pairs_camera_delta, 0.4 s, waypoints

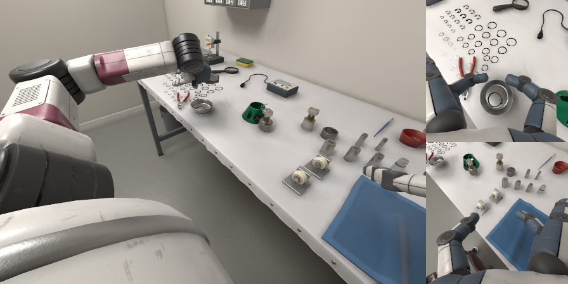R 280 47 255, 7 -6 100, 100 6 -7, 66, tips 0 -43 145, 23 100 131, 0 41 147, -23 100 131. L -44 -234 684, 8 -4 100, 99 11 -8, 28, tips 0 24 130, 23 -103 129, 0 -22 131, -23 -102 129. Camera 385, 0 -75 -66

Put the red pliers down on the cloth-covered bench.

R: position x=+0 y=+0 z=+0 grip=+1 thumb thumb_x=+0 thumb_y=-1 thumb_z=+0 index index_x=+0 index_y=+2 index_z=-2 middle middle_x=+0 middle_y=+0 middle_z=+0 ring ring_x=+0 ring_y=+2 ring_z=-2 | L: position x=-36 y=-11 z=+14 rotation rx=-25.1 ry=-4.1 rz=-2.0 grip=+17 thumb thumb_x=+0 thumb_y=+10 thumb_z=-1 index index_x=+0 index_y=+1 index_z=+0 middle middle_x=+0 middle_y=-8 middle_z=+0 ring ring_x=+0 ring_y=+0 ring_z=+0
